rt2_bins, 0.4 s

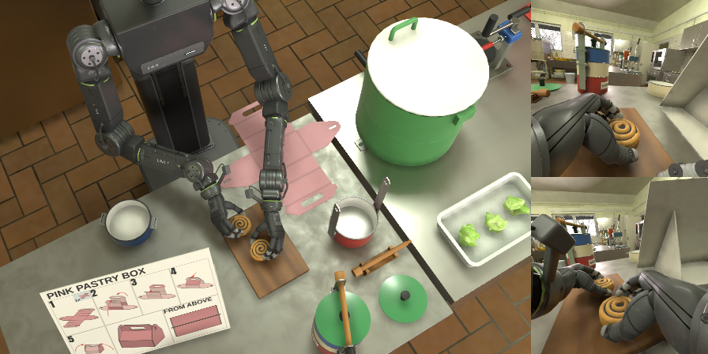R 584 -8 41, 55 55 -63, 80 -56 21, 52, tips 13 7 105, 18 68 105, 3 75 105, -11 73 102, -23 70 92. L 679 8 40, 31 -71 -63, -95 -23 -21, 53, tips 13 -6 105, 18 -69 106, 3 -75 105, -11 -72 102, -23 -71 92. Base. Camera 1189 -198 1628, -40 18 -90, 43 90 -1

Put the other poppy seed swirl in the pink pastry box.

0 118 102 161 128 127 134 143 128 129 128 128 128 128 128 127 128 128 127 128 128 127 128 100 116 161 128 128 126 141 128 126 128 128 130 127 128 131 128 129 129 128 128 130 128 128 128 128
